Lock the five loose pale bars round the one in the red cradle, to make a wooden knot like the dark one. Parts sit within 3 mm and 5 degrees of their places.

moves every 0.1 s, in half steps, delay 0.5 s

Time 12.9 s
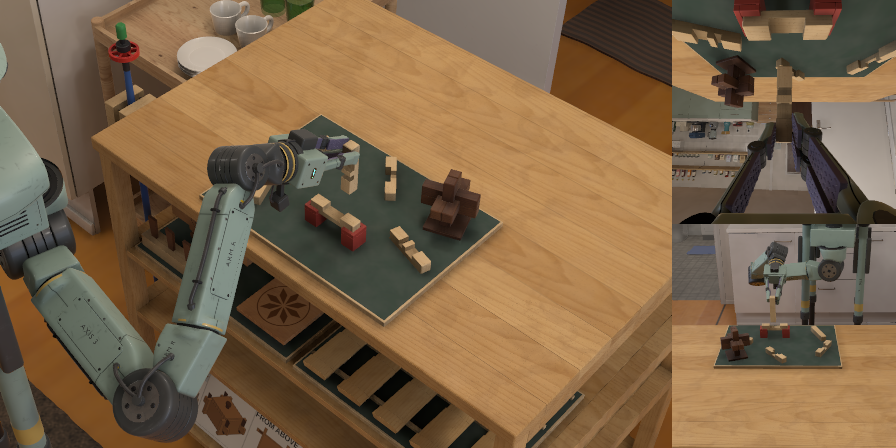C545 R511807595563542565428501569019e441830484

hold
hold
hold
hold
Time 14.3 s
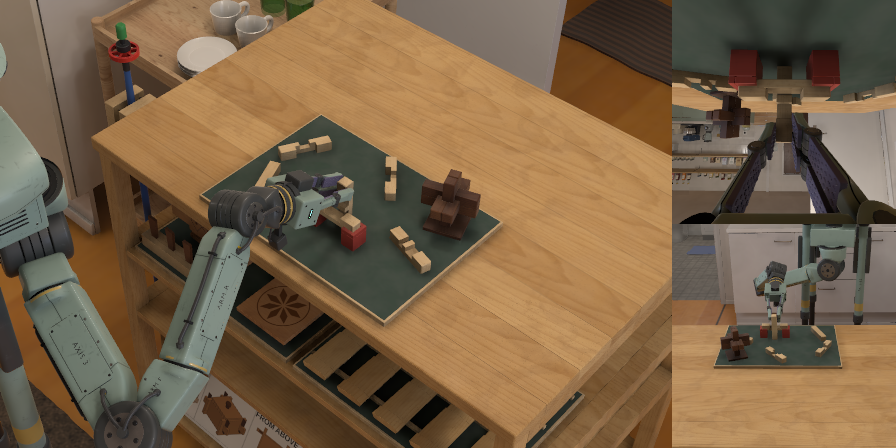C545 R509820593562541566427500568019e434840483

R500508500
hold
hold
hold
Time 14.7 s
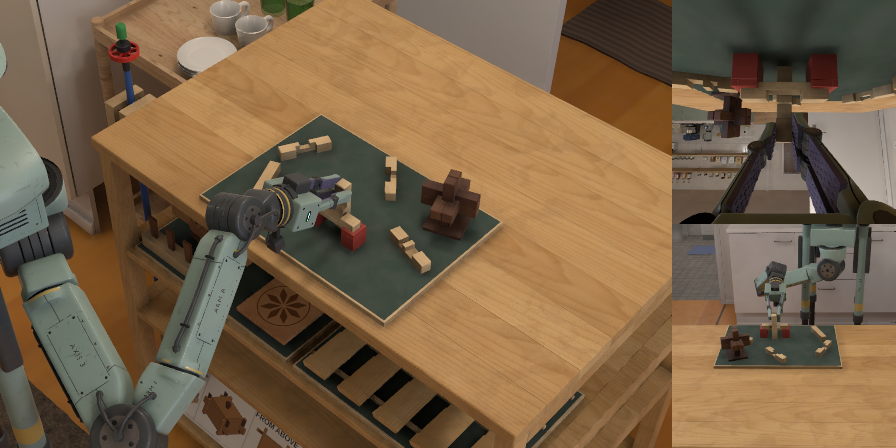C545 R508820593563541567427501568019e434841483

hold
R500506500
R500502500
R501500498
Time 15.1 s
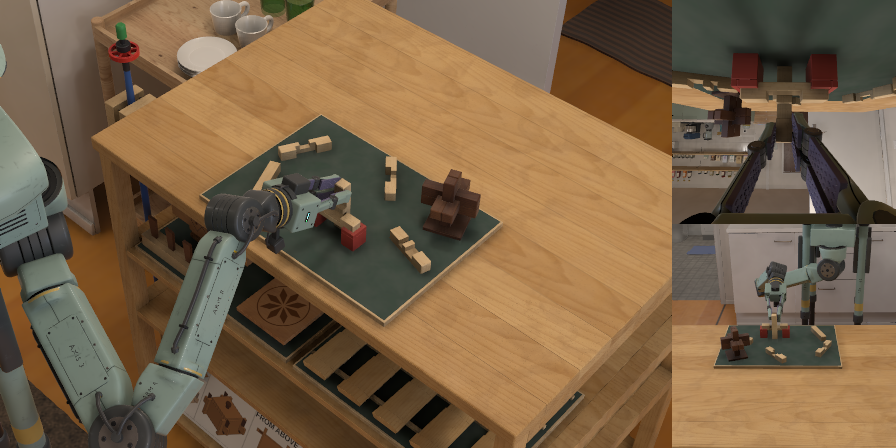C545 R508820593563540567427501568019e433841483

hold
R497498497
R496498494
R496498494
R494500494
hold
R497502497
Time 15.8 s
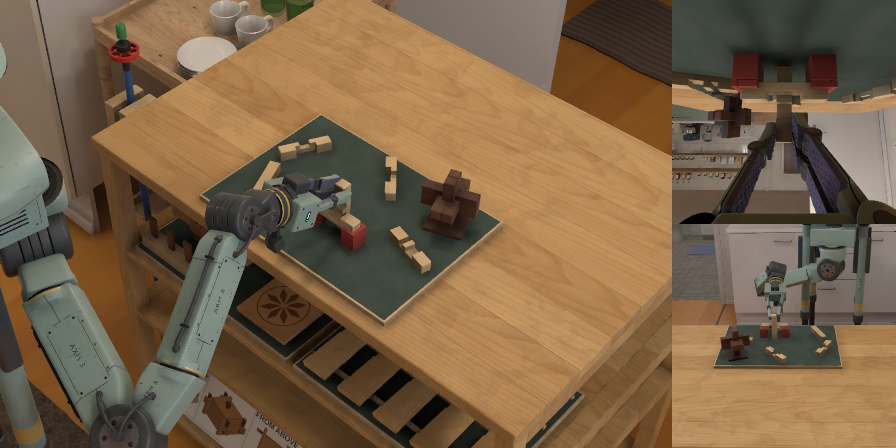C545 R508820592562541567427500568019e434841483

R498502499
hold
hold
hold
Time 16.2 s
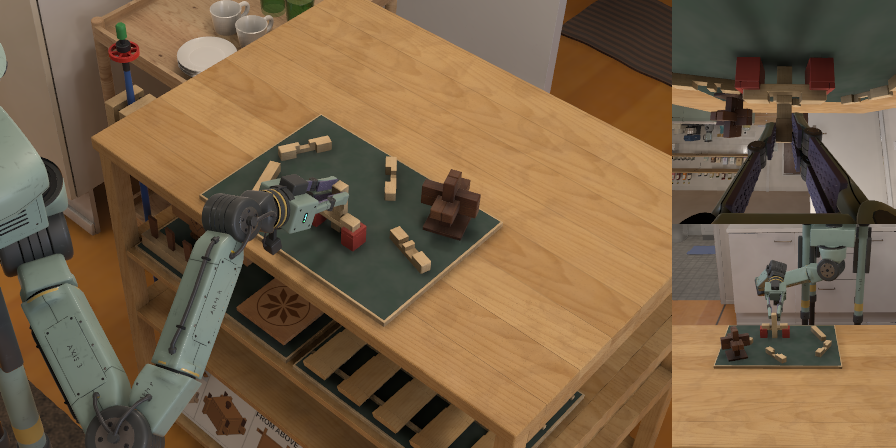C545 R507820591562541566427500568019e432841482

R500500500500500500515
hold
hold
hold
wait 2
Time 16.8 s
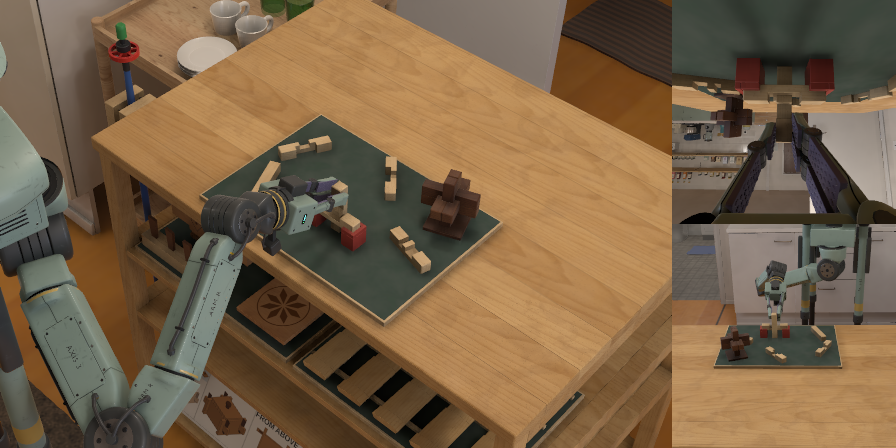C545 R507820591563541566427501568020e432841482

hold
hold
R498482499e506478494
R499462497500500500497
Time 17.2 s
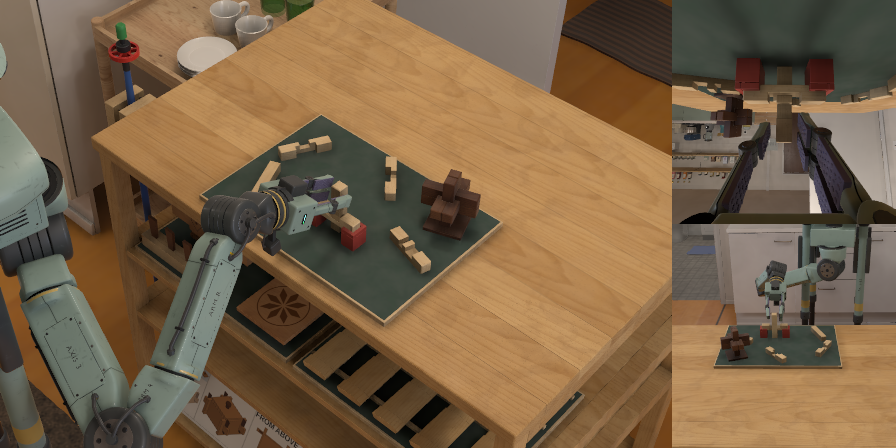C545 R507820591563541566427501568034e432841482

R501448498498498499500
R503444497497494501500
R513454492494488504500
R525470489491478510500
R540488481483464513500
R550500474477452514500
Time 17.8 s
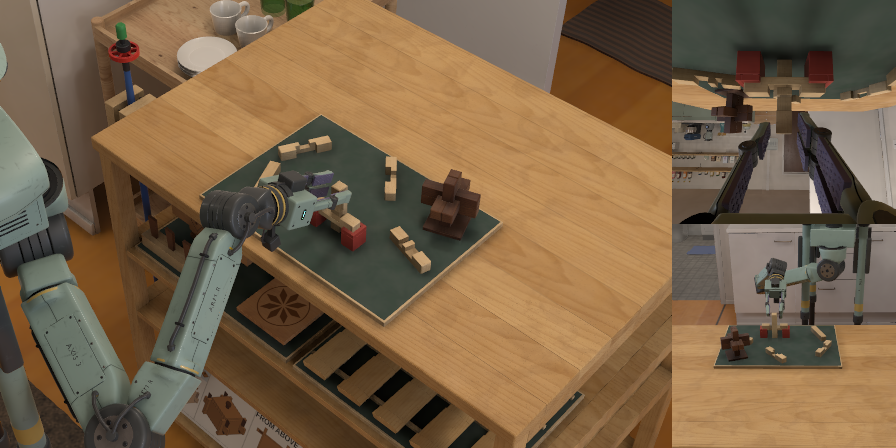C545 R507813591562541566427501568031e434835481

R557506472473446512500
R557510472471444512500
R555510471470444509500e573434561
R558512470467444504500e574426572
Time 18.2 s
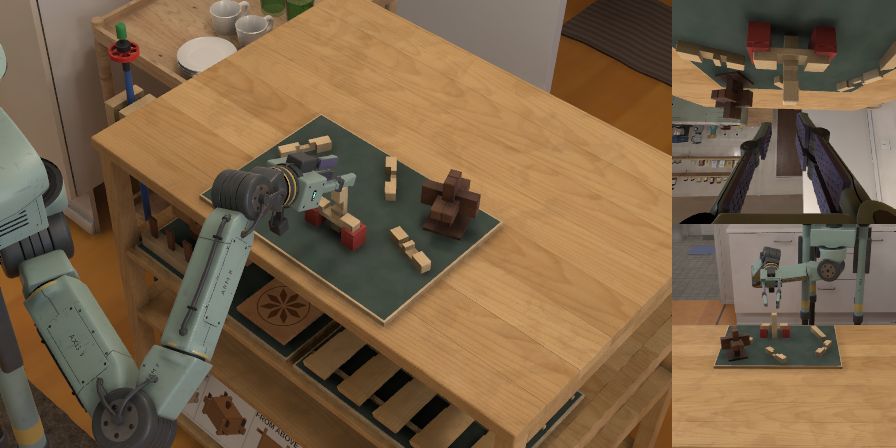C545 R512807588548551572416501555031e440825482

R560518469466444500500
R560528471467446498500
R558542470468448494500
R553554471469452492500
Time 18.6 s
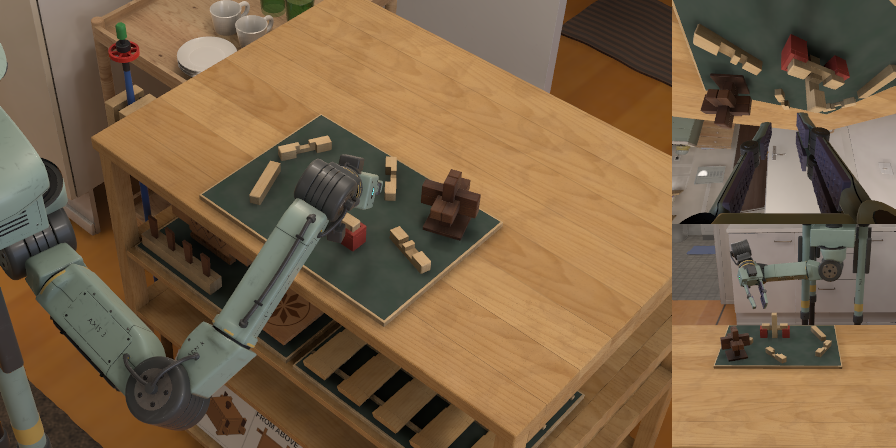C545 R523808583516566573402500522031e455814493

R546554475473460491500
R536546480480470491500e518474554
R524534485486480491500e511486531
R514522490489488494500
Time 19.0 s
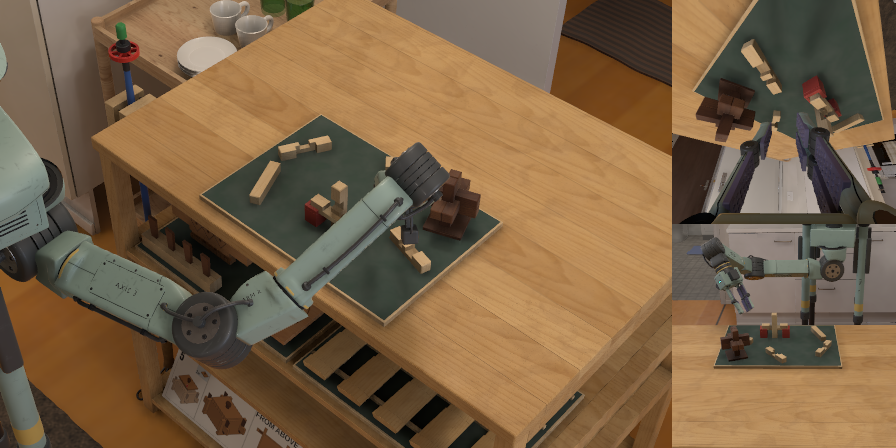C545 R535812576488581557402500479031e469802512

hold
R504506499
R503502499499500497500
hold
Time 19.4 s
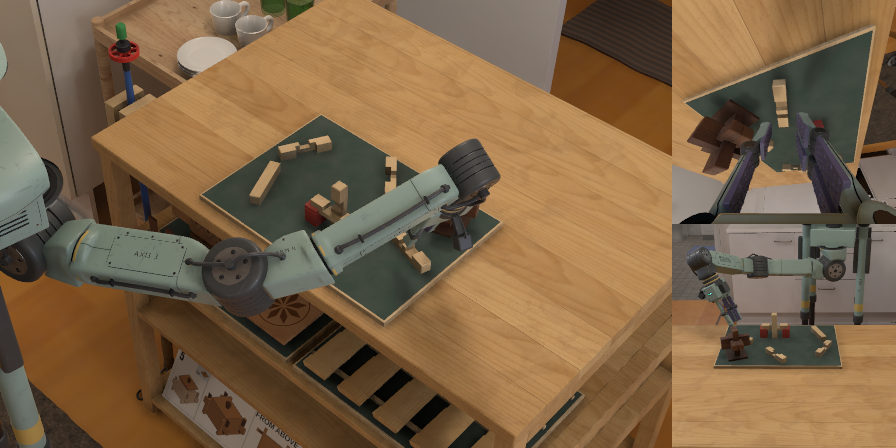C545 R544823571479590538412500452031e475796525

hold
hold
R500514500
R500530500
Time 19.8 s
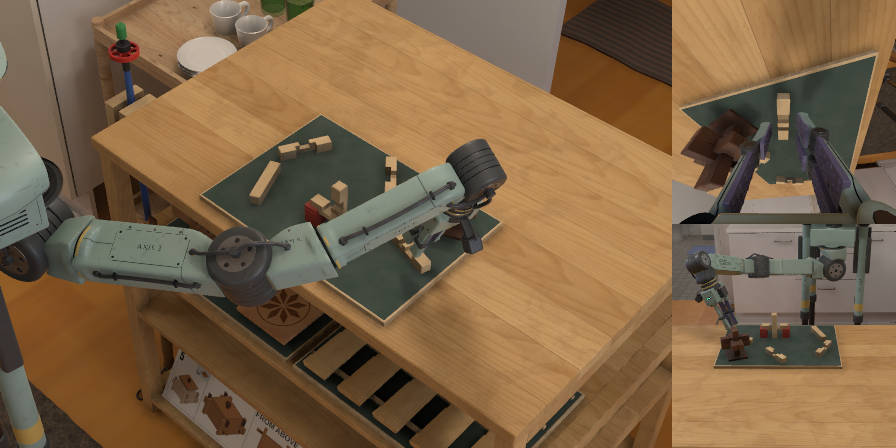C545 R545824571479591535414500449031e475796527

R501544498
R503546499500502500500
R502538501
R500524500
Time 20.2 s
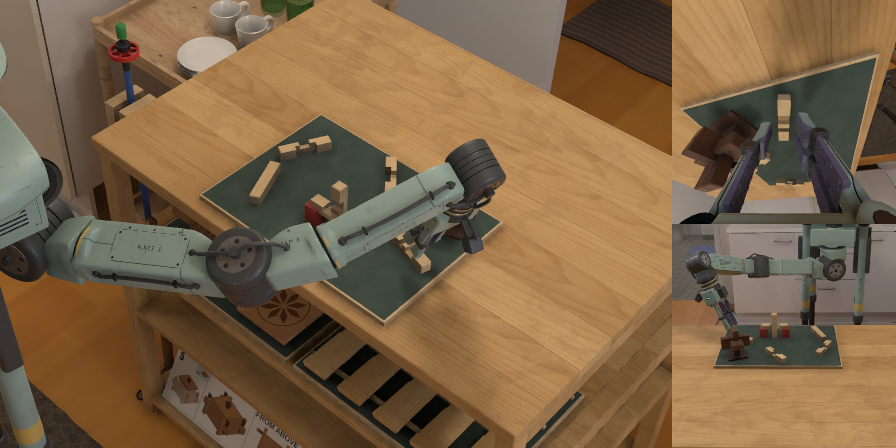C545 R545825571480591535414500449031e475797526

R500512500
R500504500
hold
R500500500500500500479
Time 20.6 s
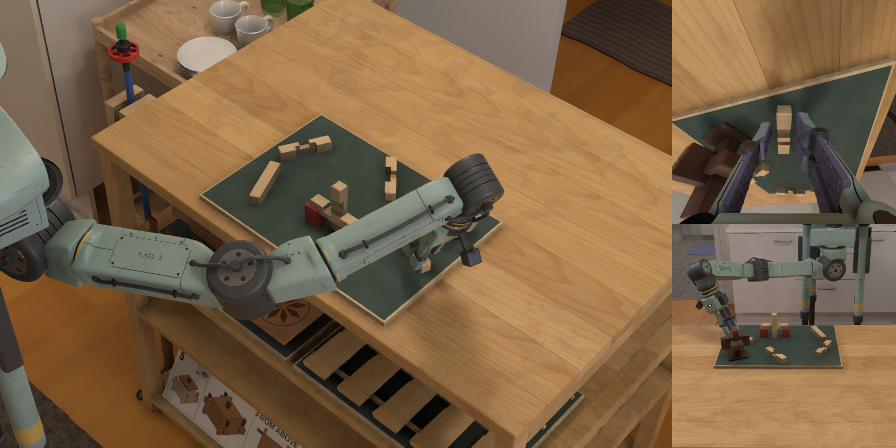C545 R546834571480591535413500450031e475803524

hold
hold
hold
hold
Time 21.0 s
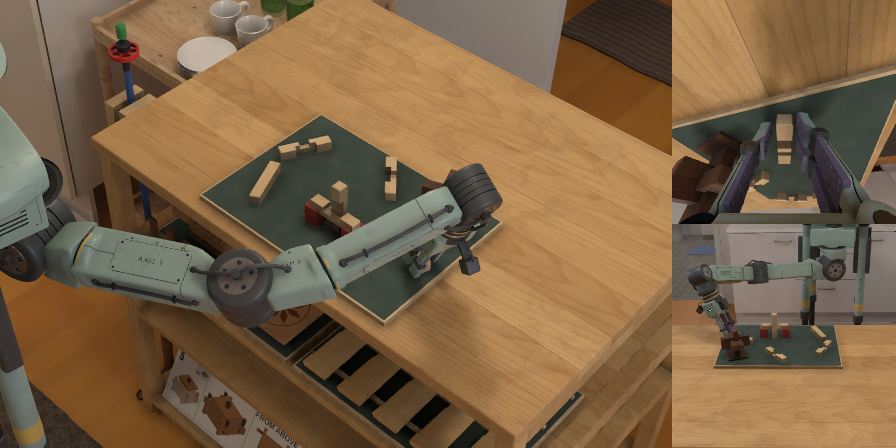C545 R546836571480591535413500450031e475804523

hold
hold
hold
hold
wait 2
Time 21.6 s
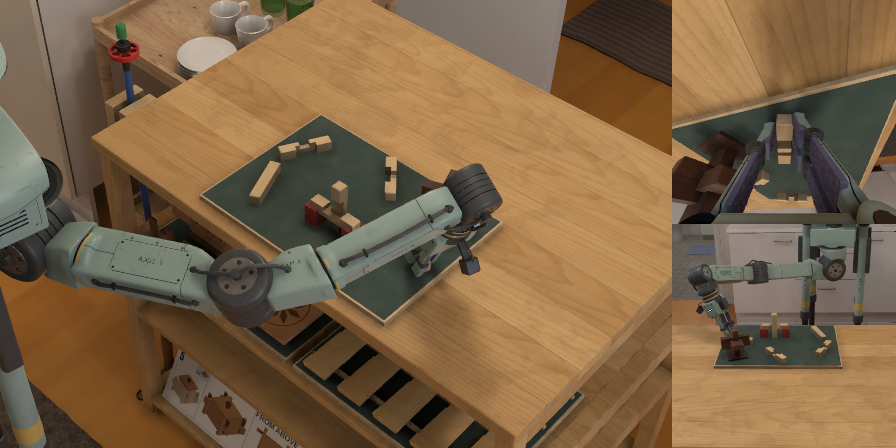C545 R546836571480591535413500450020e475804523

hold
R499484502498500499500
R499466504493500496500e497470501
R494454511477500486500e496448499
R490452518463498478500e490434497
R486454525452498472500e487428502
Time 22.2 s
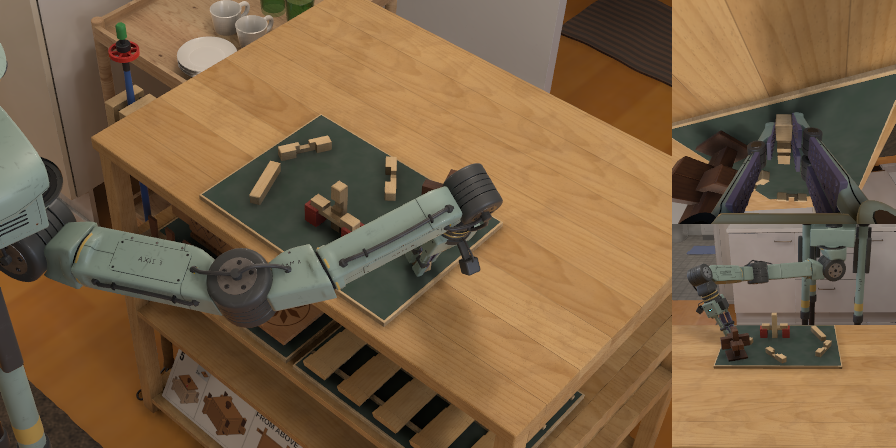C545 R546836571480591535413500450019e475804523

R486458525446500470500e489432515
R486464525446498470500e493440527
R485470527447498468500e495444534
R485472529445498468500e495448542
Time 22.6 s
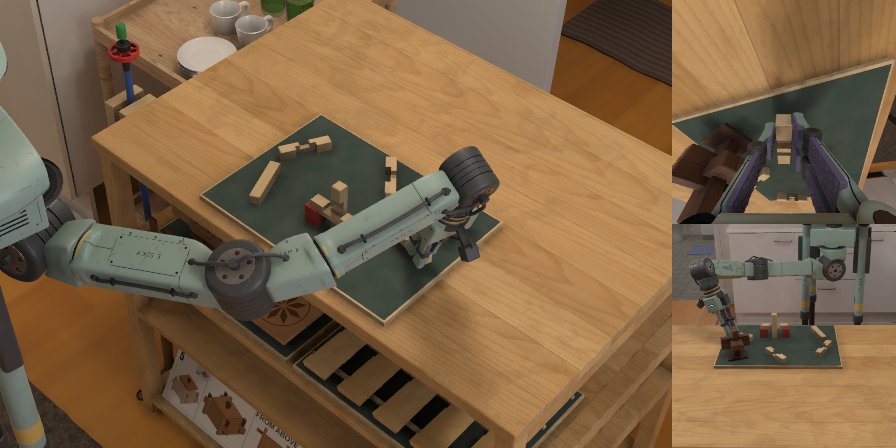C545 R545829572486596524413500450019e473794523

R485474529445498468500e498452554
R487478527447500468500
R487482527447500468500
R485488529445498468500
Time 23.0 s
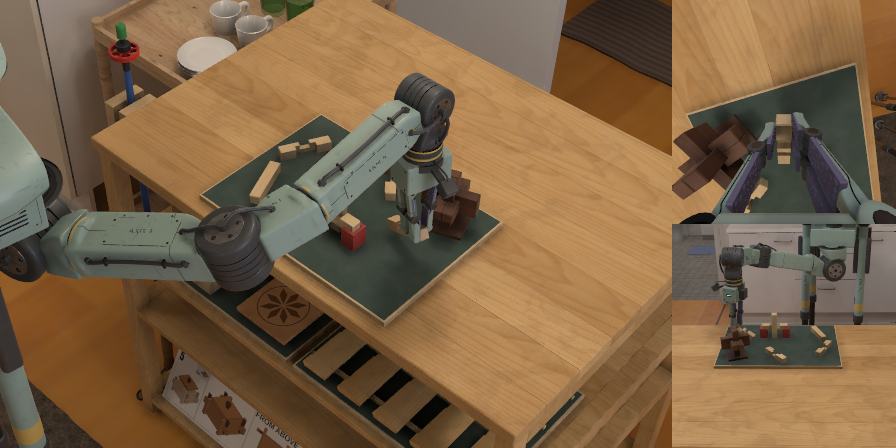C545 R541820578512597481414500449019e472781528

R485496529447498468500e503486570
R488504525455498471500e496480570
R489508520465500478500e492478565
R493514510479500487500e495488542
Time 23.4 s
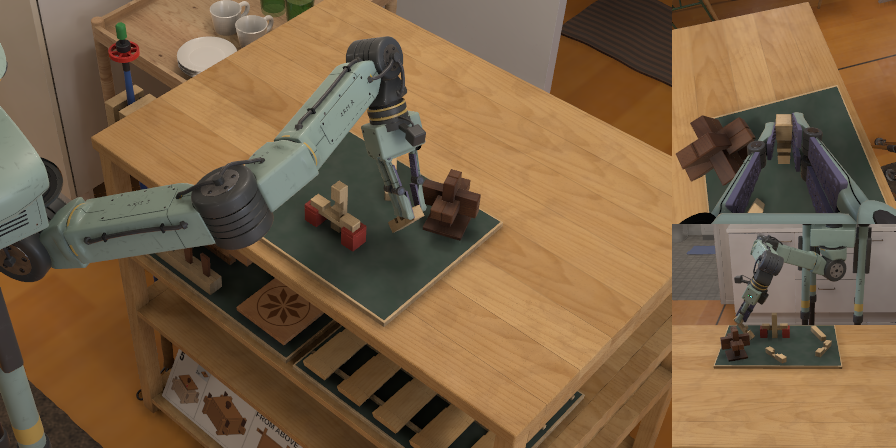C545 R538815584534577445415500448019e472773540

R496516505491500495500
R500514500
hold
R500504500
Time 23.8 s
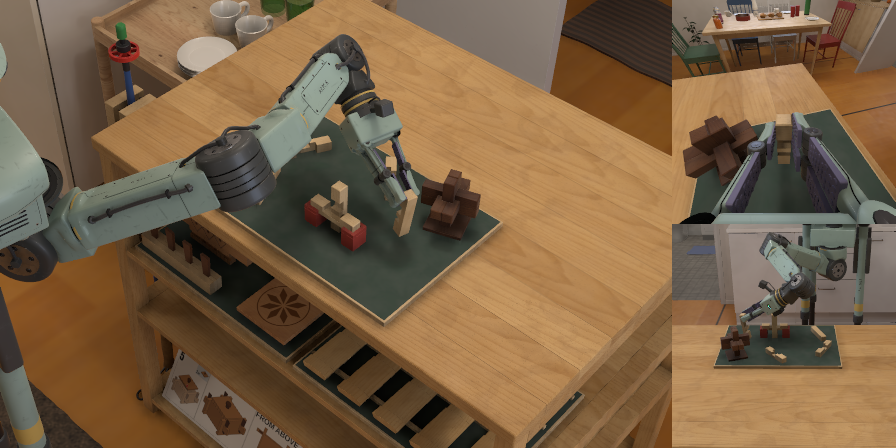C545 R536815589547548426415500447019e471769555

hold
hold
hold
R499504502
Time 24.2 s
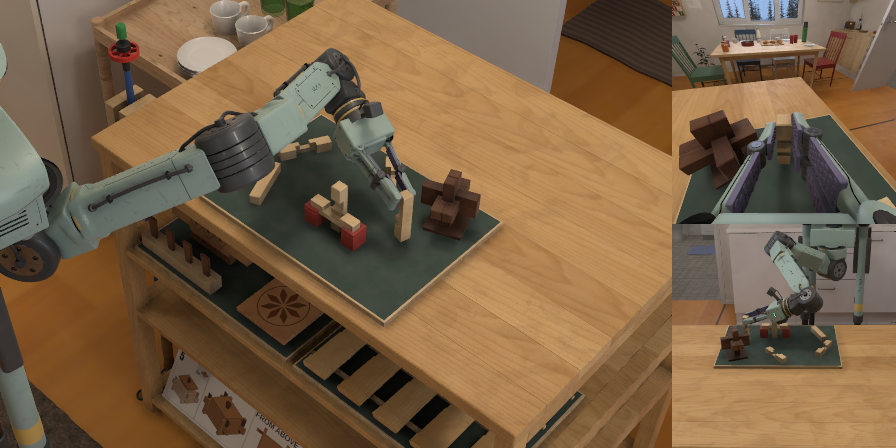C545 R535818590548541422415500447019e471769558

R499508502499500497500
R499510502
R500508500
hold
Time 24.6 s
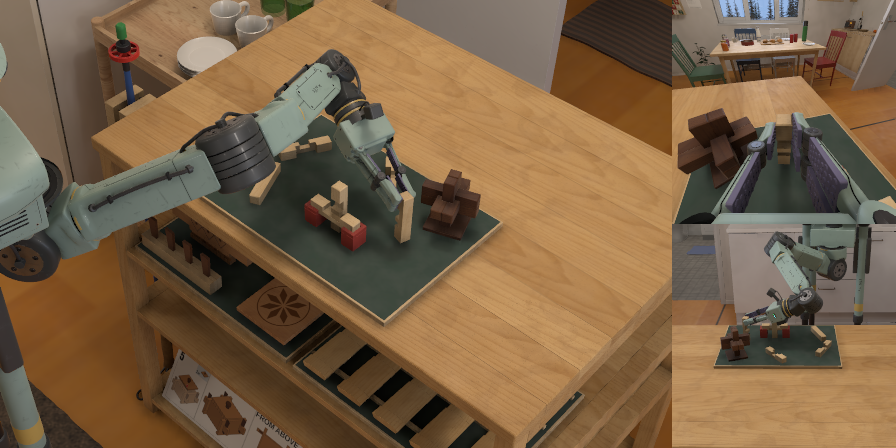C545 R535818590548541423415500447019e471769557

hold
hold
R500500500500500500521
hold
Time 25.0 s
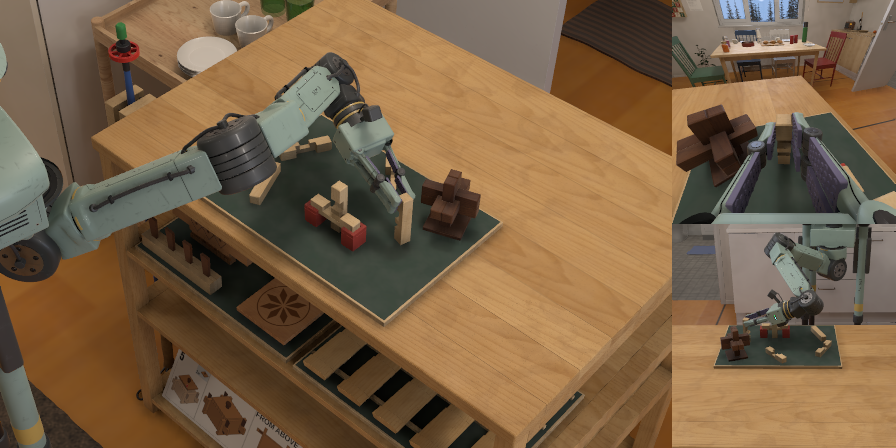C545 R535820591549540422415501447019e472770558

hold
hold
hold
hold
hold
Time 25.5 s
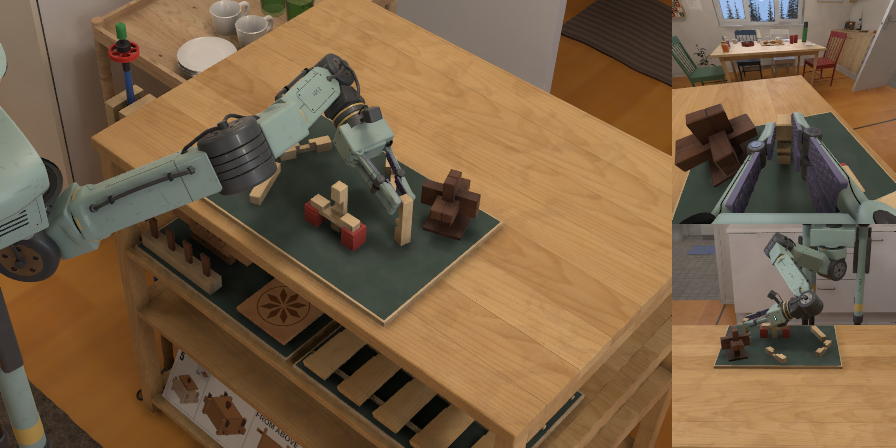C545 R535820591549540422415501447021e472770558

hold
R499480502
R496460505e486472504
R497440503504500501497e479460500
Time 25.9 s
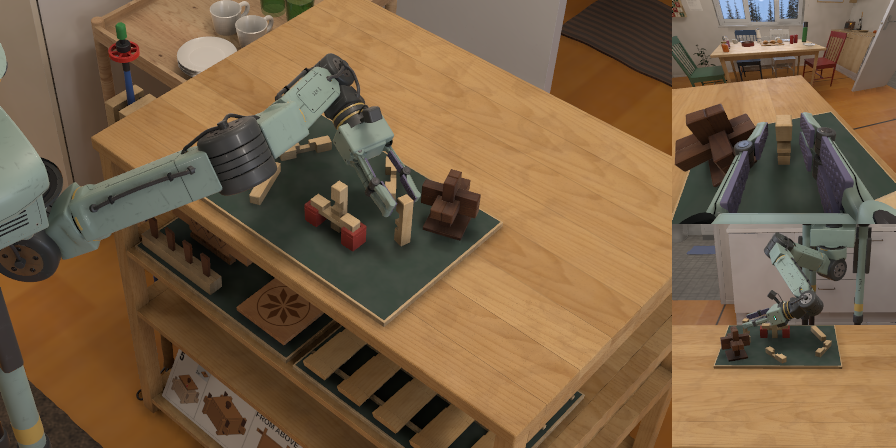C545 R535820591549540422415501447040e472770558

R499432502511500506500
R504448495526500517500
R506472489540500525500
R509492486549500530500
R508506488554500534500e500510439
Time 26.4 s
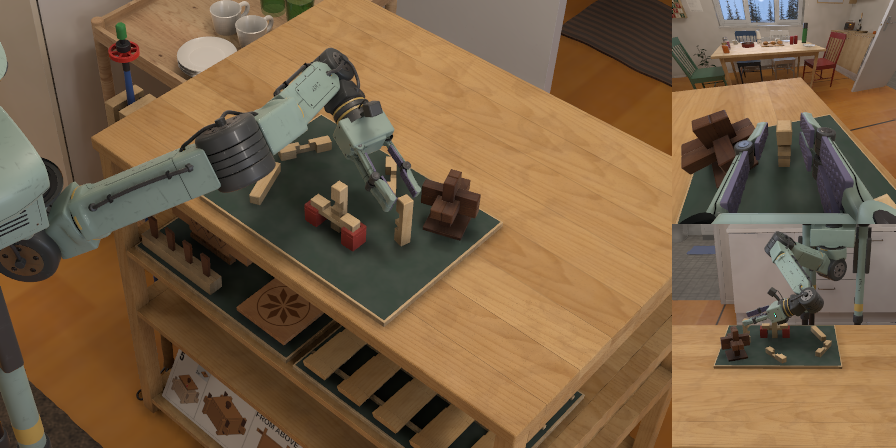C545 R534815591549540423415501447040e469765558

R508514488556498535500e503518438
R508516488554498534500e506526443
R508516488556500535500e510536449
R507514490556500535500e512544456
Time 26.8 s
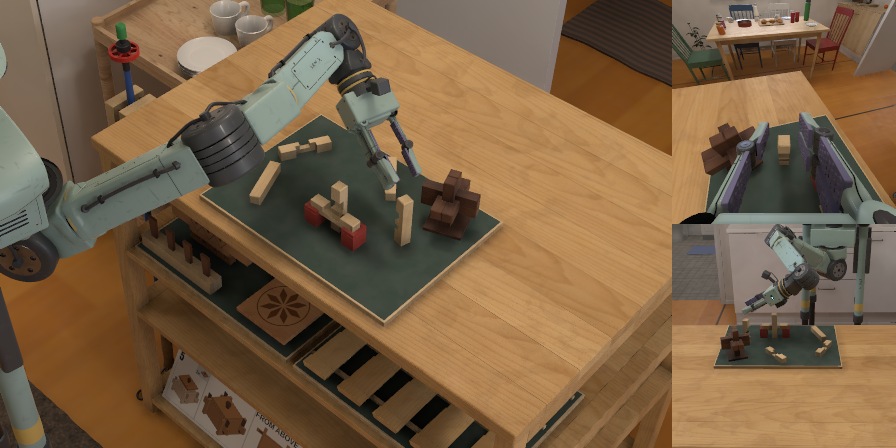C545 R535805590542563434415501447037e467762549

R506514489554500534500e514548463
R506512489554500534500e514552469
R508512488556500535500e516554478
R508512488556500535500
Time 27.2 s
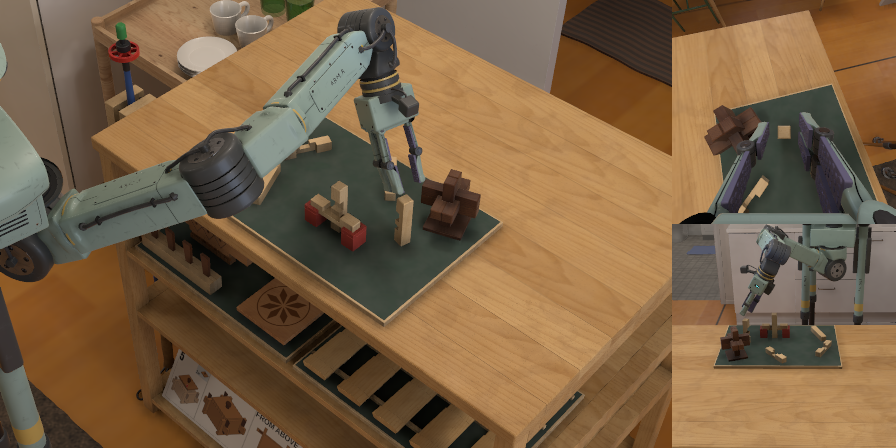C545 R537808587521592467415501447037e468768537

R507512490549500530500
R504508493540500525500
R503506497526498517500
R501504498515498511500
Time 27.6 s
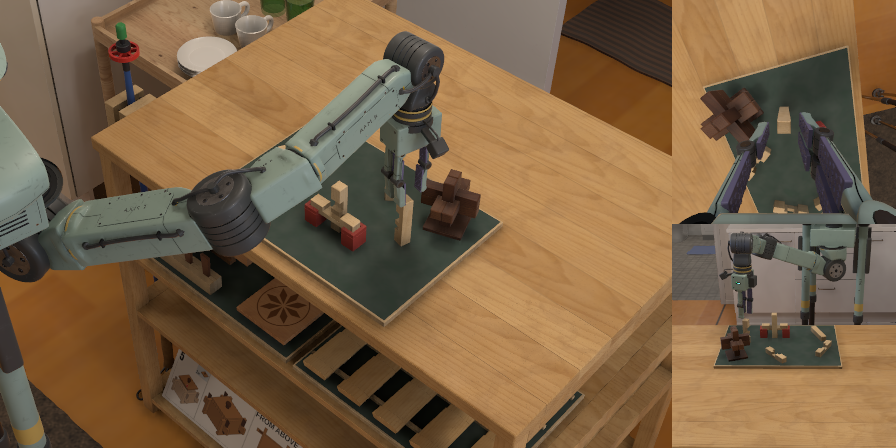C545 R539810585492599513415501447037e471779530

R500502500508500507500
R501500498
hold
hold
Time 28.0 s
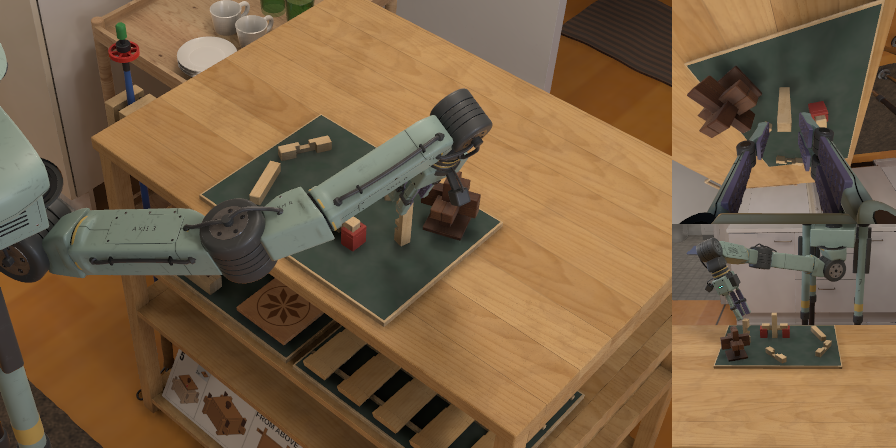C545 R540812583474587541415501447037e474788530

hold
R499508504
R496516505
R494520506502500501500
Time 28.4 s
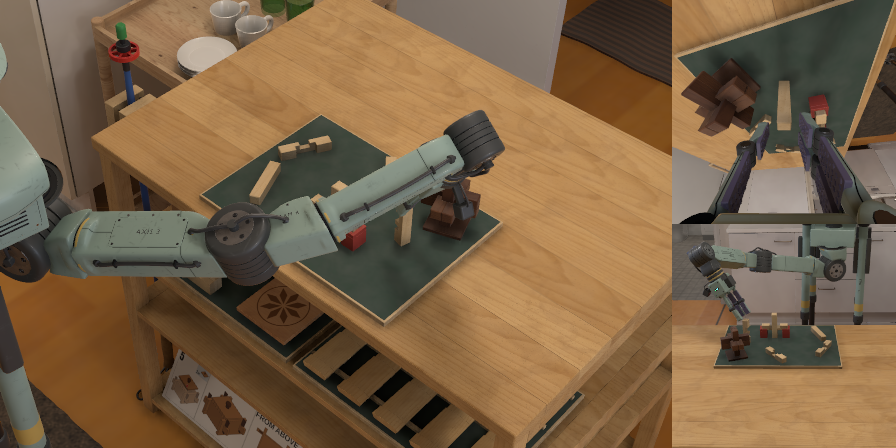C545 R540812583472585545415500447037e475789531

R496516505
R499508504
hold
hold
R500500500501500498473
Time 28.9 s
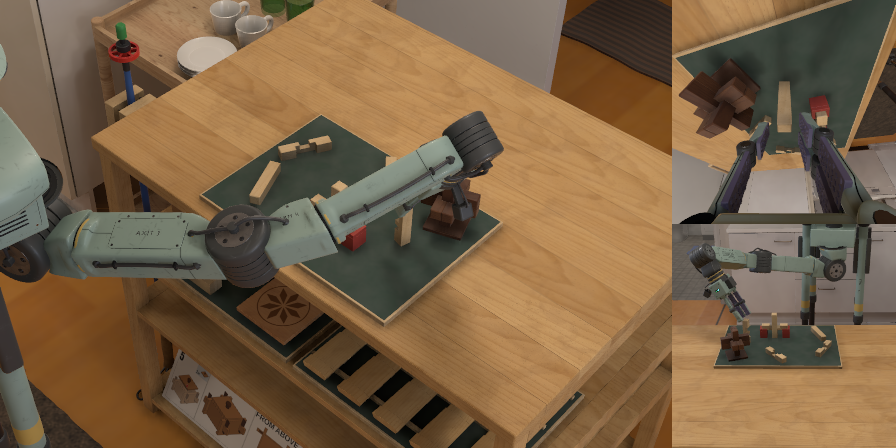C545 R539815584472585545415500447037e475791529

hold
hold
hold
hold
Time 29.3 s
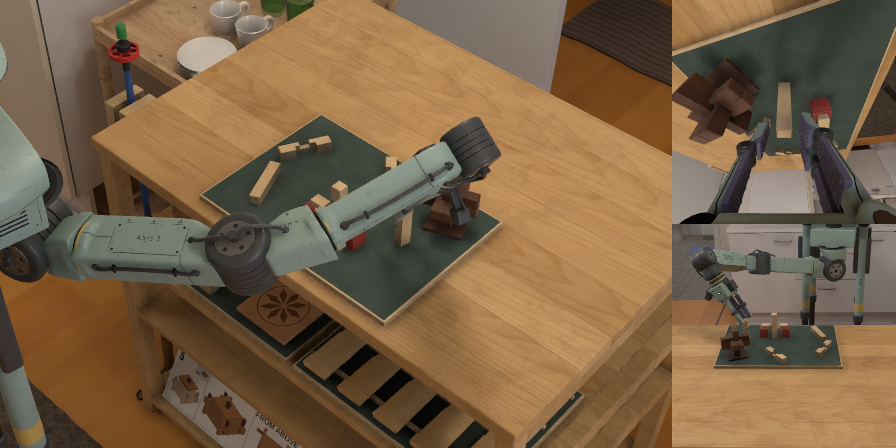C545 R539816584472585545415500447037e475792529

hold
hold
hold
hold
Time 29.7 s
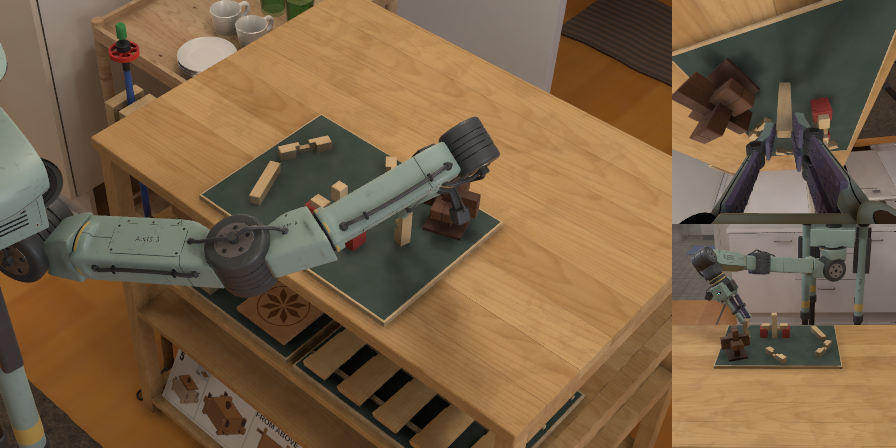C545 R539816584472585545415501447019e475792528

hold
R496486501499506502500e494486492
R487470500499514502500
R470454501498530499500
R455446502501546498500
R442438503503556499500e440474397
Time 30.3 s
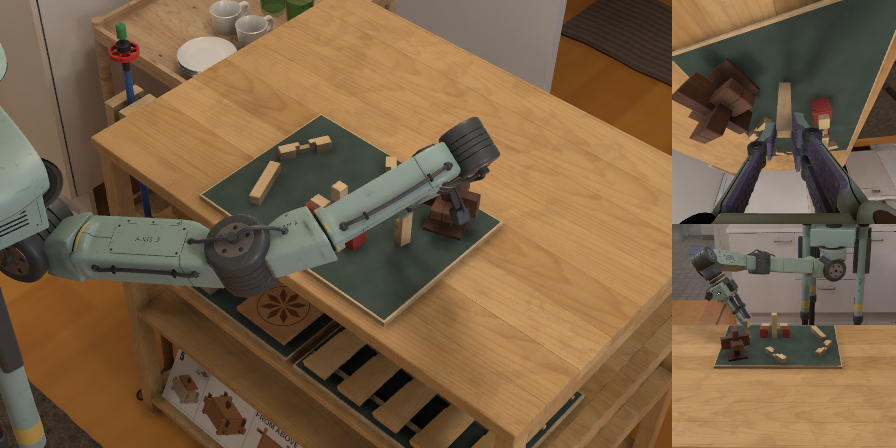C545 R539816584472585545415501447019e475792528

R439436501502560501500e434462410
R436434503501564503500e428452422
R436434503501564503500e426444436
R435436500500562500500e432450451
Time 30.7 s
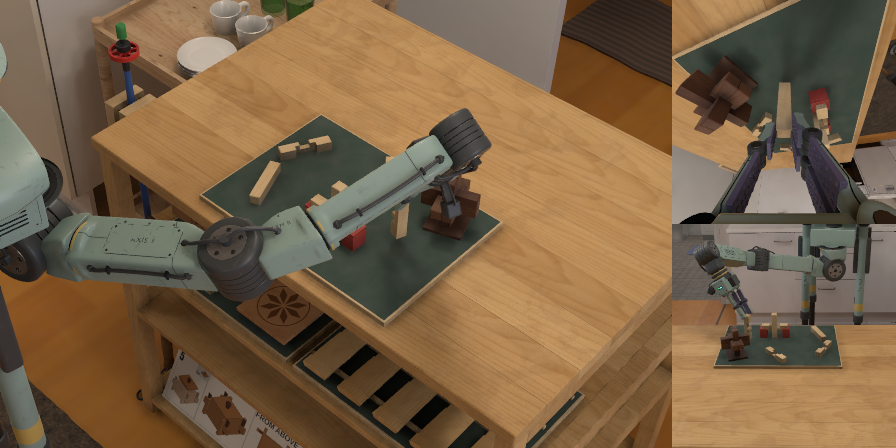C545 R533807585483585549406501466019e469788516

R436438503500562500500e448468465
R441450502502560501500e466484476
R445468501502556501500e474490483
R456514499499542502500e474498481
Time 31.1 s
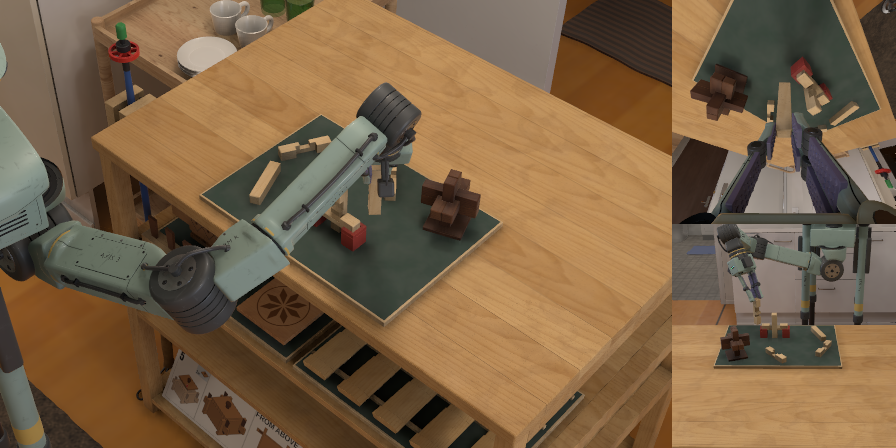C545 R521795585505585552400501507019e453778498

R468556500499532502500e474504477
R483590501500518500500e481524473
R492608499502508501500e490540474
R494602498501504503500e495542477
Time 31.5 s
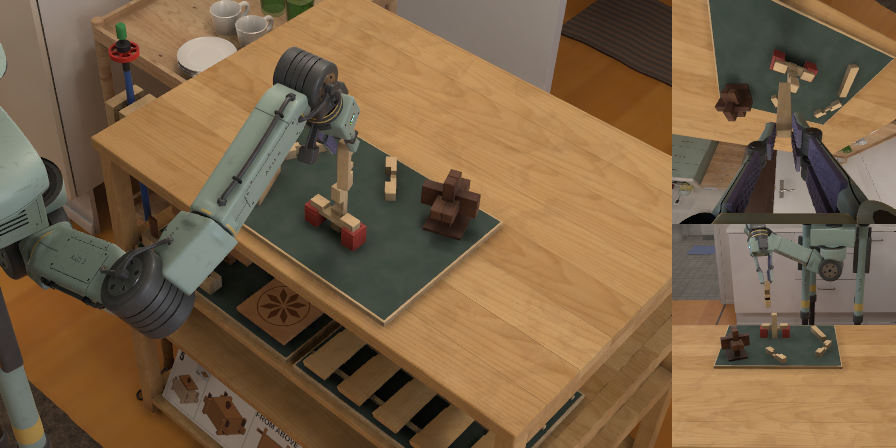C545 R506783585530585544416502555019e444773492

R496586499e497532484
R497556501e501522492
R499534502
R500516500
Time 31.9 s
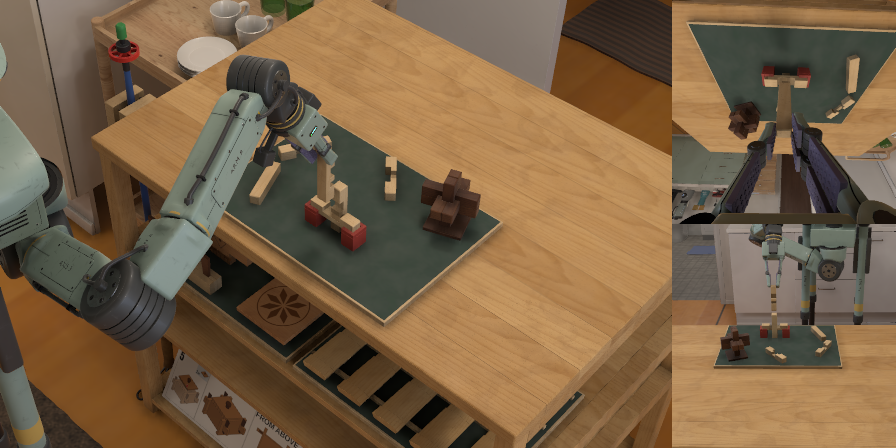C545 R502800585537585538426501567019e440778486

R502506501
hold
hold
hold
